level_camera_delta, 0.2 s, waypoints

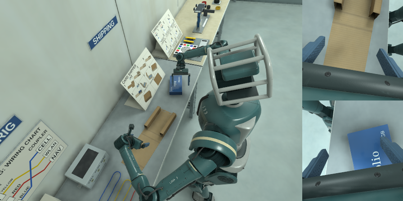R 98 1089 1028, -6 82 -57, -99 0 11, 110. L -199 1035 537, 29 83 48, 85 1 -53, 110. Base. Camera 1168, -10 77 63, 99 12 0

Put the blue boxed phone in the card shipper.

R480500550501500500501 L499500500500500499500 B500500500
